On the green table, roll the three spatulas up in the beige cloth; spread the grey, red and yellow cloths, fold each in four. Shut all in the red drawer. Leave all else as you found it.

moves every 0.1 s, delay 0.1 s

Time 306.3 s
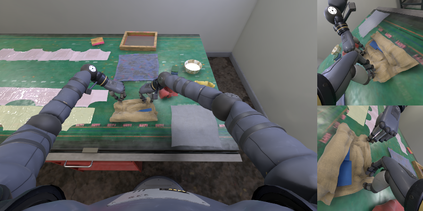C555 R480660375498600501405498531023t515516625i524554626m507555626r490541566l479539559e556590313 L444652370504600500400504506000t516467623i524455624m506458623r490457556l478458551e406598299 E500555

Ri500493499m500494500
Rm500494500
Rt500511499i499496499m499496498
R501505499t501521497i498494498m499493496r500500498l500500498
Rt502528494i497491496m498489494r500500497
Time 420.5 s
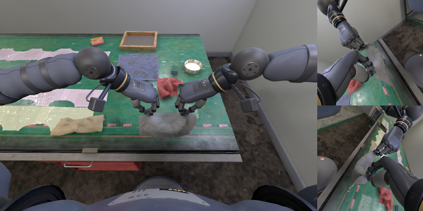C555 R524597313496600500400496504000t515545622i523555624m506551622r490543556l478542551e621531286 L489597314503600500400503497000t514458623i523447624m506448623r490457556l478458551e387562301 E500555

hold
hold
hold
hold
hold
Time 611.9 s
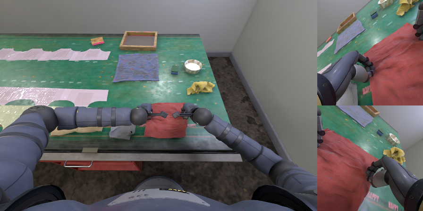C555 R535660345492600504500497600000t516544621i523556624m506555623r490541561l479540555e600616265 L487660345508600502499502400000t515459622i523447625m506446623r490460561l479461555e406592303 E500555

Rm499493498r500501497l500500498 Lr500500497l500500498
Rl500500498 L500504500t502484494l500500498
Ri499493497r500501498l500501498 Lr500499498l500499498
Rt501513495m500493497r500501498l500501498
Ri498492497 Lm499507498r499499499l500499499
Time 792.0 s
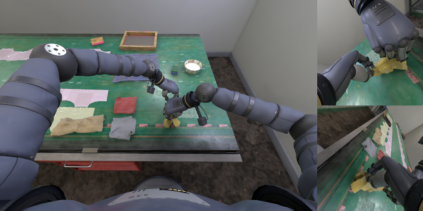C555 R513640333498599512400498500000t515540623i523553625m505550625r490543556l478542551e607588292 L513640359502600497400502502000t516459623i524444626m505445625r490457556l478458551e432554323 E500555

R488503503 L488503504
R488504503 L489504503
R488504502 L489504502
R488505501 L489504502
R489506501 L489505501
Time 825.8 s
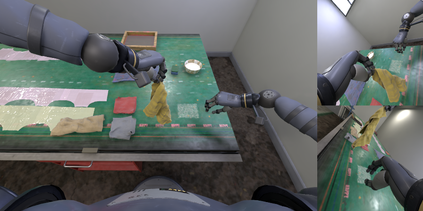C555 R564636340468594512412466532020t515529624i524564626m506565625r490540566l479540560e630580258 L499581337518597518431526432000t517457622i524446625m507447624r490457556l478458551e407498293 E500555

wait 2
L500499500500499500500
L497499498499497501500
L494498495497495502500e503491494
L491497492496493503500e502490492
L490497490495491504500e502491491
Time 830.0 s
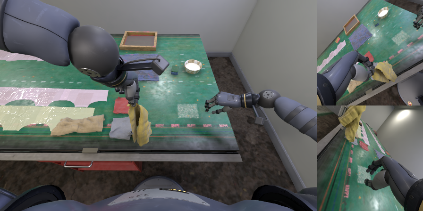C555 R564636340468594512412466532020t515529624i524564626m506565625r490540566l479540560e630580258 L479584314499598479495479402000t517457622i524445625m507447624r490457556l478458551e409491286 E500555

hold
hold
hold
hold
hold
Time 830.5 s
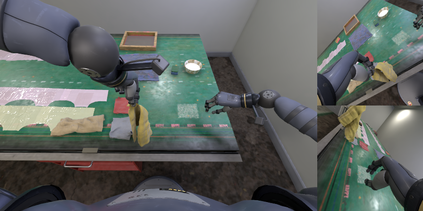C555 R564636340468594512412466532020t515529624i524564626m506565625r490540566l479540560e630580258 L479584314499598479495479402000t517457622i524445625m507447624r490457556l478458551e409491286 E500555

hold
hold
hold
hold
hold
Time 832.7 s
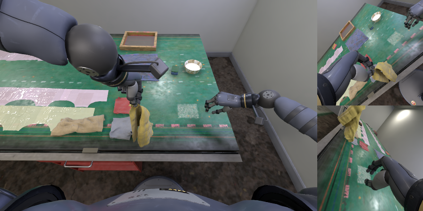C555 R564636340468594512412466532020t515529624i524564626m506565625r490540566l479540560e630580258 L481583313496598479481479404000t517457622i524445625m507447624r490457556l478458551e408492286 E500555

L504499499500509500500
L503500498500508500500
L503500498500508500500
L504500498500509500500
L504500499500509499500
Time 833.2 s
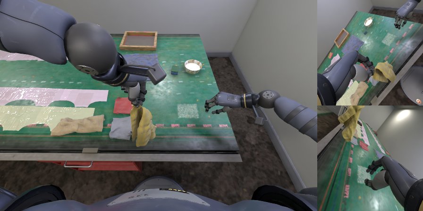C555 R564636340468594512412466532020t515529624i524564626m506565625r490540566l479540560e630580258 L483583313493598480465479409000t517457622i524445625m507447624r490457556l478458551e406494287 E500555

L504500499500509499500
L504500499500509500500
L504500498500508500500
L504501498500508500500
L504501499500509500500e500502501
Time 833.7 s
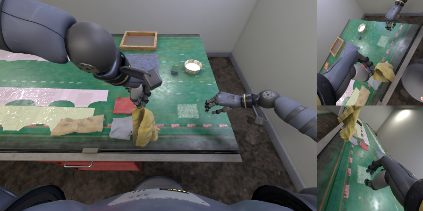C555 R564636340468594512412466532020t515529624i524564626m506565625r490540566l479540560e630580258 L485583312489598482449479417000t517457622i524445625m507447624r490457556l478458551e404497289 E500555

L503501499500508500500
L503501499500507500500
L502501499500505500500
L501501499500503500500
hold
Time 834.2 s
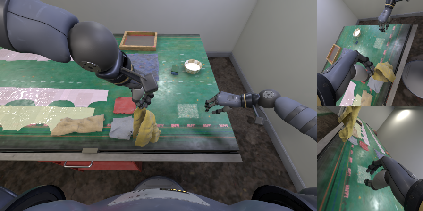C555 R564636340468594512412466532020t515529624i524564626m506565625r490540566l479540560e630580258 L486584312487598484440479423000t517457622i524445625m507447624r490457556l478458551e404497290 E500555

hold
hold
hold
hold
L502502503
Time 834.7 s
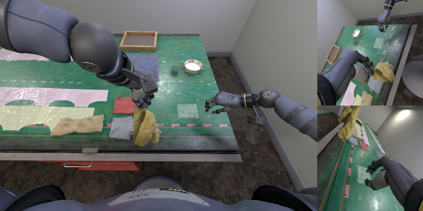C555 R564636340468594512412466532020t515529624i524564626m506565625r490540566l479540560e630580258 L486584311487598484439479423000t517457622i524445625m507447624r490457556l478458551e404498290 E500555

L504505506
L506507509
L508509511
L509510511
L508510511
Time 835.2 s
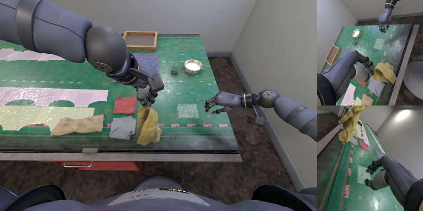C555 R564636340468594512412466532020t515529624i524564626m506565625r490540566l479540560e630580258 L489587316487598483439479423000t517457622i524445625m507447624r490457556l478458551e408499294 E500555

L508509511
L508510511
L508510511
L508510511
L509510510
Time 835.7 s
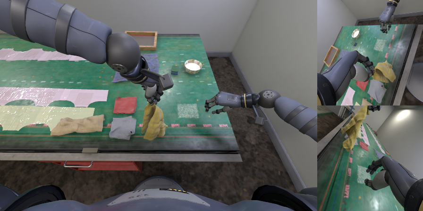C555 R564636340468594512412466532020t515529624i524564626m506565625r490540566l479540560e630580258 L494593322487598483439479423000t517457622i524445625m507447624r490457556l478458551e414502300 E500555

L509510511e513503508
L508510511
L508510510
L508510510
L509510511
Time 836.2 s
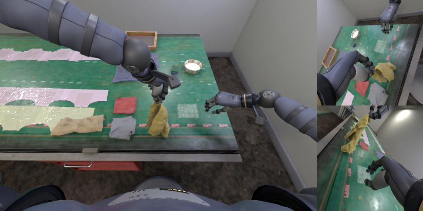C555 R564636340468594512412466532020t515529624i524564626m506565625r490540566l479540560e630580258 L499599328487598483439479423000t517457622i524445625m507447624r490457556l478458551e420505305 E500555

L509510511
L508511511
L508511510
L508510510
L509510510e507513509
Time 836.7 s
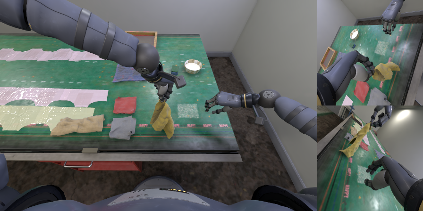C555 R564636340468594512412466532020t515529624i524564626m506565625r490540566l479540560e630580258 L504605334487598483439479423000t517457622i524445625m507447624r490457556l478458551e426510310 E500555

L508511510e504519511
L508511510e504518510
L508511511e504520510
L508511510e502522510
L507511510e501524509
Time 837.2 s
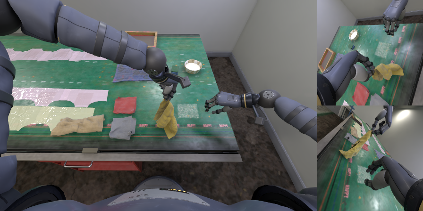C555 R564636340468594512412466532020t515529624i524564626m506565625r490540566l479540560e630580258 L509611340487598483439479423000t517457622i524445625m507447624r490457556l478458551e429520316 E500555

L507511510e500524508
L507512509e501526508
L508512509e502525507
L507512509501500500500e504518505
L507512509
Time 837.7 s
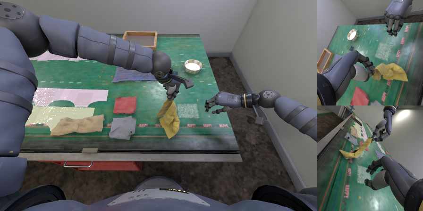C555 R564636340468594512412466532020t515529624i524564626m506565625r490540566l479540560e631580258 L513617345487598483439479423000t517457622i524445625m507447624r490457556l478458551e430533320 E500555

L507512510
L507513509501500499500
L507512509
L507512509
L507512509
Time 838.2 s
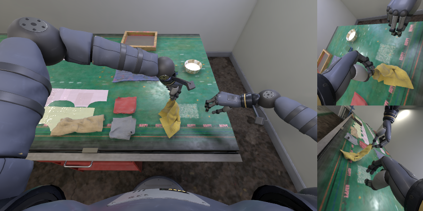C555 R564636340468594512412466532020t515529624i524564626m506565625r490540566l479540560e630580258 L517624350488598485439480423000t517457622i524445625m507447624r490457556l478458551e435540322 E500555

L507513509
L507513509501500499500
L507513509
L507512509501500499500
L507512508
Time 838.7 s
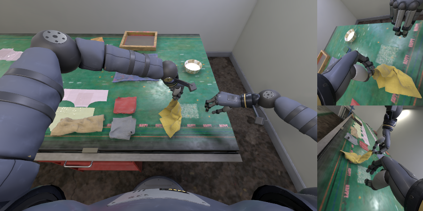C555 R564636340468594512412466532020t515529624i524564626m506565625r490540566l479540560e630580258 L521632356489598485439482423000t517457622i524445625m507447624r490457556l478458551e441548323 E500555

L507513509501499499500
L507513509e511508500
L507512508501500500500
L506513508502500499500
L506513509
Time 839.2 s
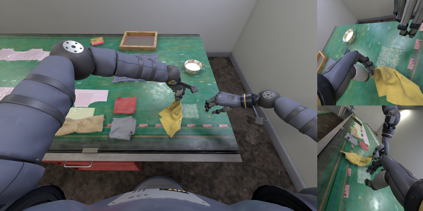C555 R564636340468594512412466532020t515529624i524564626m506565625r490540566l479540560e630580258 L525640361490599487439484422000t517457622i524445625m507447624r490457556l478458551e446554323 E500555

L506513509501500499500
L507512509e507517498
L507513508502500499500e506521498
L507513508e503523496
L507512508502500498500e504524496
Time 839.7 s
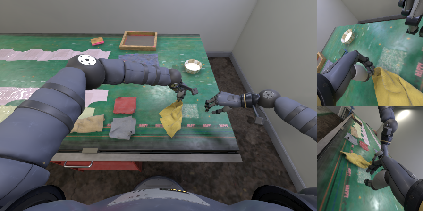C555 R564636340468594512412466532020t515529624i524564626m506565625r490540566l479540560e630580258 L529646365491599489439486422000t517457622i524445625m507447624r490457556l478458551e450561322 E500555

L506513509502500498500e505523495
L506513509502500499500e507522494
L506513508502500499500e508521494
L505511506502500499500e507516495
L503508504502500499500e504512496
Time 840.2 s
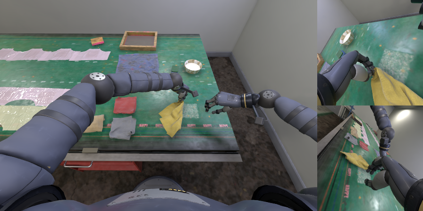C555 R564636340468594512412466532020t515529624i524564626m506565625r490540566l479540560e630580258 L533653370494599492439490422000t517457622i524445625m507447624r490457556l478458551e453574319 E500555

L501504503e501507497
hold
L500500500
hold
hold
L501501501
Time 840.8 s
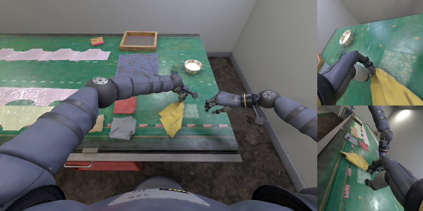C555 R564636340468594512412466532020t515529624i524564626m506565625r490540566l479540560e630580258 L533655371494600493438491422000t517457622i524445625m507447624r490457556l478458551e455577318 E500555

L502503502501500499500e501507497
L502504502e501510496
L502505503501500499500e502509496
L503504503501500498500e502508497
L502504503e501507496
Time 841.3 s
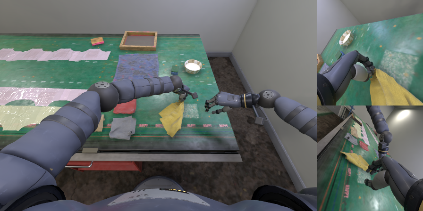C555 R564636340468594512412466532020t515529624i524564626m506565625r490540566l479540560e630580258 L534657372496600495438493422000t517457622i524445625m507447624r490457556l478458551e456580317 E500555

L500502502501500500500
L500501500501500500500
hold
hold
L500499501
Lt500492497i499505498m499503498r500501502l500501501e501504498
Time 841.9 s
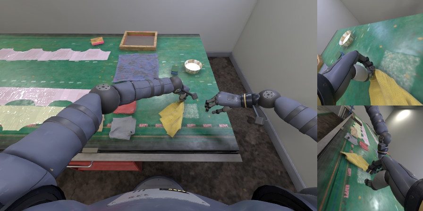C555 R564636340468594512412466532020t515529624i524564626m506565625r490540566l479540560e630580258 L535658373497600496438495422000t517457622i524445625m507447624r490457556l478458551e456582316 E500555

L501499502t499506500i500495500m499493500r500502506l501501503
L501500502t498515502i500488500m500487501r500503506l501503506e502505497
L502499501t498517502i500487500m500486501r500501507l501502507
L501499501i500491501m500491501
L501498502i500497500m500497500r500499503
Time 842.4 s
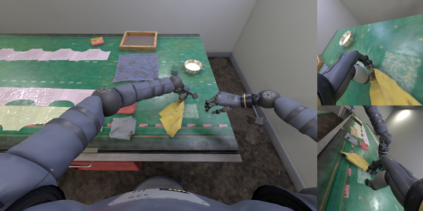C555 R564636340468594512412466532020t515529624i524564626m506565625r490540566l479540560e630580258 L535658374497600496438495422019t515469624i524435625m506435625r490460563l479461557e457584315 E500555

L501499502t500501500r500500502l500500501
L502499502i500501500
hold
hold
hold
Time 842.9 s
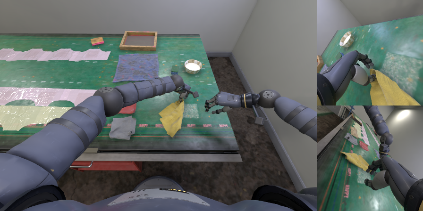C555 R564636340468594512412466532020t515529624i524564626m506565625r490540566l479540560e630580258 L536657375497600496438495422027t515474624i524433625m506432625r490460566l479461559e459584315 E500555

hold
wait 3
R499500500t500492500i500508500m500508500 L499491501
R498500500499500499500 L499482502
R496500499499500498500 L500477502
R495500499499500497500 L499476501
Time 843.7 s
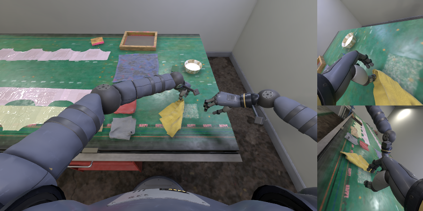C555 R563636339470595511411468533035t514522625i524572626m506572625r490540566l479540560e630580259 L536651376497600496438495422026t515474624i524433625m506432625r490460566l479461559e457581316 E500555

R495500499499500497500 L494479499500501500500
R495500498499500497500 L488485498500502500500
R494501496499500497500 L481488496500503500500
R493501495499500497500 L474489495500504500500
R492502494499500496500 L468490494500505500500e462493503
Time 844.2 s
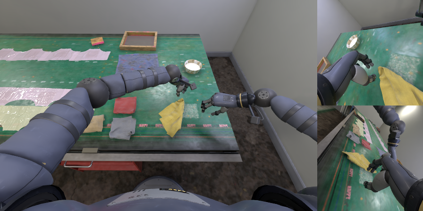C555 R561637338475596509410473533036t514521624i524572626m506573625r490540566l479540560e630580260 L529643374497600496435495424026t515474624i524433625m506432625r490460566l479461559e448578319 E500555

R491502494499500496500e501496503 L464492493499506500500e459492500
R491502494499500497500 L461494493499507500500e458494497
R491502495499500497500 L461495494500507500500
R490502496498500497500 L462496494500507500500
R489502497498500497500 L464497495499507500500
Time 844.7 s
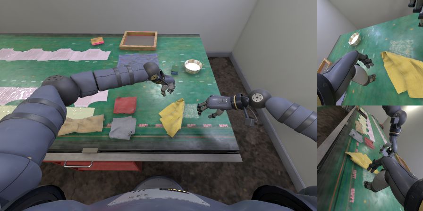C555 R556638335481598507408480534036t514521624i524572626m506573625r490540566l479540560e630578261 L509639371496600497427495432026t515474624i524433625m506432625r490460566l479461559e426575318 E500555

R487503499499500497500 L465499496499507500500
R484503501499499497500 L465500496499508501500
R481503502499499497500 L463501497499509501500
R478503503499500496500 L462501497499510501500e474495489
R475503503499500496500 L462500497499510501500e477494490
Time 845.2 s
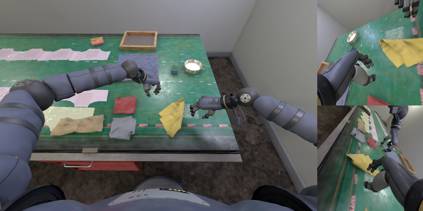C555 R548639335487599504407486534036t514521624i524572626m506573625r490540566l479540560e627582266 L489638369495600497417494444026t515474624i524433625m506432625r490460566l479461559e409574313 E500555

R473503503499499497500 L465499498499510501500
R473504503499499498500 L470500498499509501500
R473505504499499498500 L476500498499507501500
R473505503499500497500 L484500498499505501500
R473506502500500497500 L490501498500504501500
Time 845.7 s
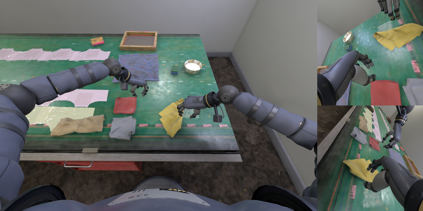C555 R533642337492600502406492533036t514521624i524572626m506573625r490540566l479540560e619589276 L472638368493600497409492459026t515474624i524433625m506432625r490460566l479461559e398573307 E500555

R472508502500500498500 L494500497
R471510502499500498500 L496499498500502500500
R470511502 L497500499
R471512503500500498500e478510516 L497500499
R476510502 L498500498500501500500
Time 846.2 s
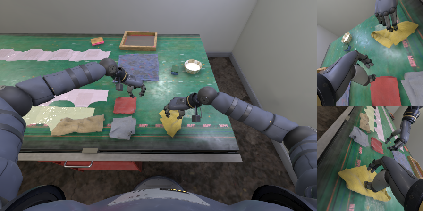C555 R517647338497600500406497533036t514521624i524572626m506573625r490540566l479540560e608596286 L469638367492600497408492463026t515474624i524433625m506432625r490460566l479461559e396573306 E500555

R482507501500500499500
R490504500
R497501500
hold
hold
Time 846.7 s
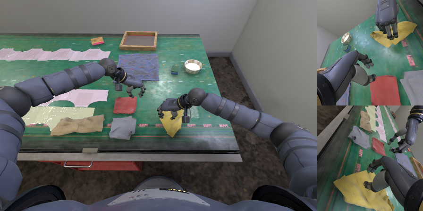C555 R510650339498600500406498533036t514521624i524572626m506573625r490540566l479540560e601598290 L469638366492600497407492463026t515474624i524433625m506432625r490460566l479461559e396573305 E500555

hold
hold
R501500497499502496500t501506500i500494500m500496500
R502500494497505492500
R501500492496507490500t500506500i500494500m500496500
R501501491495508488500t500504500m500496500
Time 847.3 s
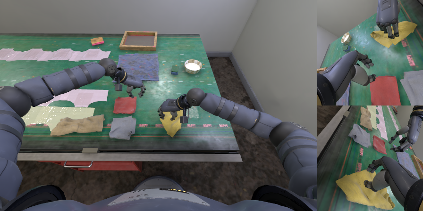C555 R511650338504600498407504536028t515525624i524568626m506570625r490540566l479540560e600598291 L469638366492600497407491463026t515474624i524433625m506432625r490460566l479461559e396573305 E500555

R501501492496507489500i500498500m500496500
R502502494497505491500t500504499i500496499m500498500r500500499
R501503495497503495500t500501500i500499500m500498500r500501500
R501505497498502498500r500501500
R500510498r500500501
